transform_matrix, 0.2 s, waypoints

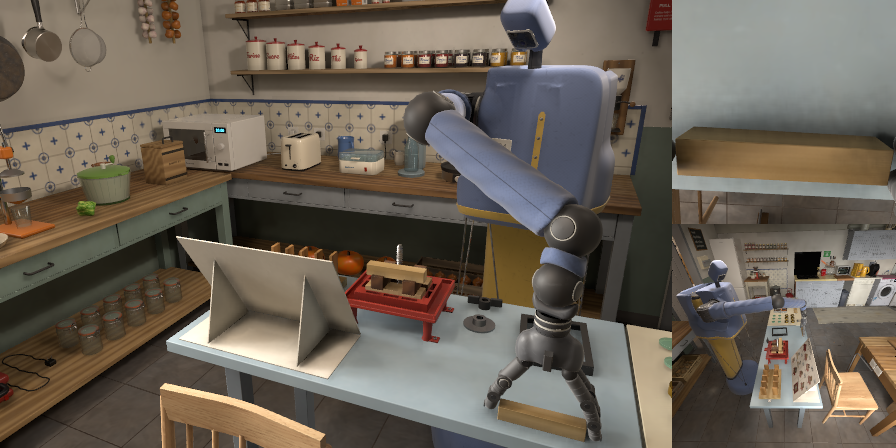R 831 274 872, -1 1 -100, -18 98 1, 152, tips 0 -92 177, 15 91 178, -15 91 178. Base. Camera 1665 417 1520, -76 -55 -33, -58 81 -3
matrix: -0.984 -0.181 -0.006 0.831 -0.181 0.984 0.006 0.274 0.005 0.007 -1.000 0.872; gripper: 0.152; thumb: 0.000 -0.092 0.177; index: 0.015 0.091 0.178; middle: -0.015 0.091 0.178
base: 0.000 0.000 0.000

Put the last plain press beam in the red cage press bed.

matrix: -0.982 -0.189 -0.007 0.831 -0.189 0.982 0.006 0.275 0.006 0.008 -1.000 0.872; gripper: 0.148; thumb: 0.000 -0.089 0.177; index: 0.015 0.081 0.178; middle: -0.015 0.082 0.179
